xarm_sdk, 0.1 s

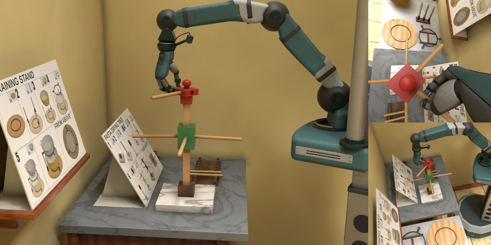R 554 234 414, -16 -55 -82, 28 77 -58, 7, tips 15 35 124, 21 57 125, 4 58 125. Base. Camera -419 1698 754, 52 -81 -26, -84 -54 0
arm.set_servo_cartesian([553.9, 233.9, 414.1, -144.8, 1.8, 161.6])
arm.set_gripper_position(64)
arm.move_thumb(14.8, 35.1, 124.0)
arm.move_index(20.5, 57.0, 125.4)
arm.move_middle(4.2, 57.7, 125.1)
base.move(0.0, 0.0, 0.0)

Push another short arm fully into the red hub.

arm.set_servo_cartesian([543.9, 237.2, 415.0, -146.4, 3.1, 161.5])
arm.set_gripper_position(0)
arm.move_thumb(16.0, 47.4, 120.6)
arm.move_index(20.1, 48.3, 122.3)
arm.move_middle(4.4, 54.1, 123.6)
base.move(-0.2, 0.0, 0.0)
